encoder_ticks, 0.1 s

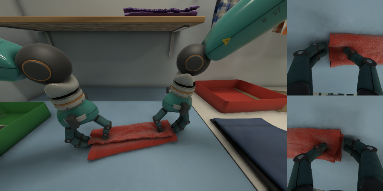R joints 102 39 -120 96 -82 39 -28, 448 -89 20, 5 12 -99, 17 -98 -11, 42, tips 0 -30 145, 12 29 147, -12 29 146. L joints 66 56 -77 112 -113 70 -3, 403 156 21, 10 -8 -99, 24 -96 11, 41, tips 0 30 145, 12 -29 147, -12 -29 147. Torso joints 485. Base. Head 0 29. Camera 199 0 289, 88 0 -48, 0 -100 0
3209,2487,688,3137,1112,2486,1726,42,0,-30,145,12,29,147,-12,29,146,2800,2681,1176,3325,758,2847,2019,41,0,30,145,12,-29,147,-12,-29,147,485,0,0,2048,2047,2374

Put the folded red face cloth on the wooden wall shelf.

3208,2485,687,3134,1110,2485,1728,42,0,-30,146,12,29,147,-12,29,147,2801,2681,1176,3324,757,2847,2019,42,0,31,146,12,-29,147,-12,-29,146,485,0,0,2048,2048,2375
